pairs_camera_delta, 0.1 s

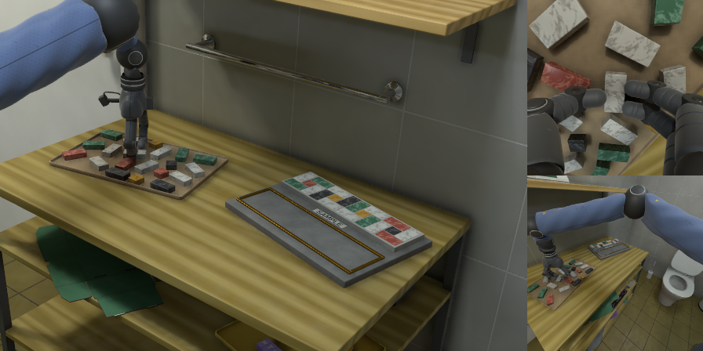R -337 -63 1836, -6 89 44, -2 -44 90, 20, tips 0 -22 158, 15 20 160, -15 20 160. Base. Camera 793, 5 -90 -44

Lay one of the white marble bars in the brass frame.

position x=+0 y=+0 z=+0 grip=-15 thumb thumb_x=+0 thumb_y=+3 thumb_z=-1 index index_x=+0 index_y=-3 index_z=-1 middle middle_x=+0 middle_y=-3 middle_z=-1 | base forward=+0 left=+0 turn_left=+0.0
